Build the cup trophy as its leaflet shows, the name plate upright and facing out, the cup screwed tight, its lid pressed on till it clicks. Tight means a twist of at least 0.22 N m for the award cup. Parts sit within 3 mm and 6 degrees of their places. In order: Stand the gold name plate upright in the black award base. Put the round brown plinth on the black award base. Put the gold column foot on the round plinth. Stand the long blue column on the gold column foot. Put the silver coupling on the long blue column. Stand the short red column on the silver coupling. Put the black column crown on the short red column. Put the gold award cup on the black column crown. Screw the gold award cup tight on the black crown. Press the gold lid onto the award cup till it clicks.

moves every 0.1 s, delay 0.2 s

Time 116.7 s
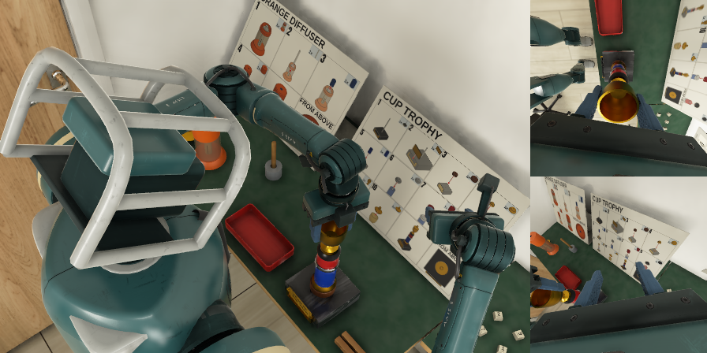C553 R584730402503568573600500495058e557737308 L534750404500600500594500535057e484708459

L502503500500555500500
L502503500500556500500
L501503499500556500500
L501503499500556500500
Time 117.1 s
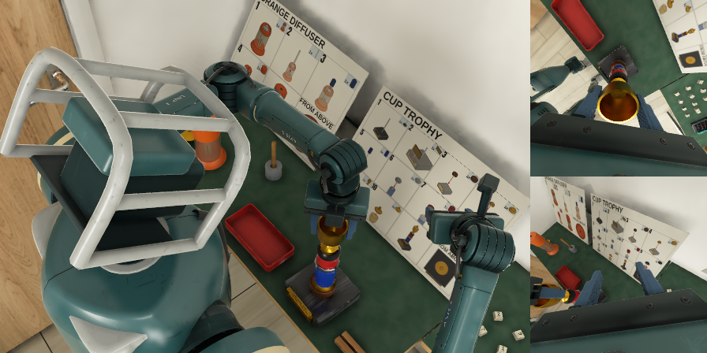C553 R584729402503568573600500495058e557737308 L535750404500600500593500463057e484705459

L501503499500556500500
L501503499500556500500
L500503499500556500500
L500504499500556499500
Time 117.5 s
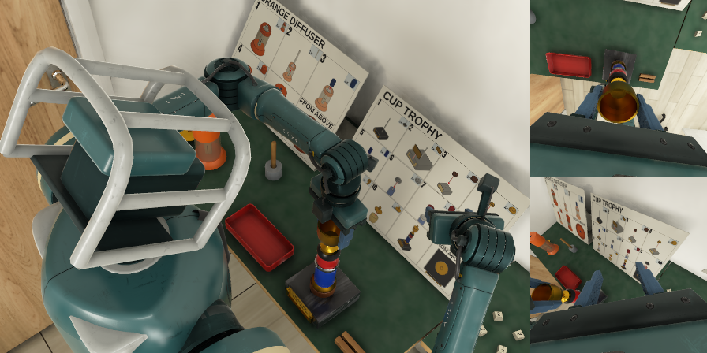C553 R584730402503568573600500495058e557737308 L535750404499600500535500406057e485703459

L500504499500556499500
L500504499500555500500
L499504500500556500500
L499504500500556500500
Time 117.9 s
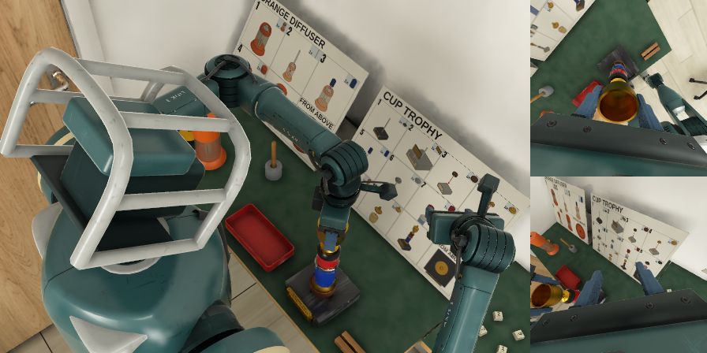C553 R584730402503568573600500495058e557737308 L535750403500600500456500410057e485701459

L499504500500556500500
L499504500500556500500
L499504501500555500500
L499504501500556500500
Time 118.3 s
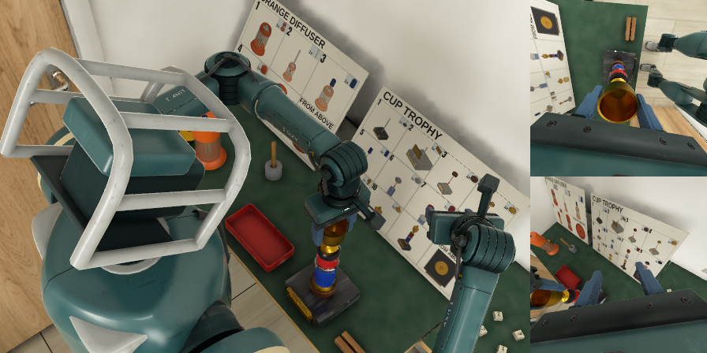C553 R584730402503568573600500495058e557737308 L535750403500600500404500472057e485700460

L499504501500556500500
L499504501500556500500
L500504502500556500500
L500504502500556500500
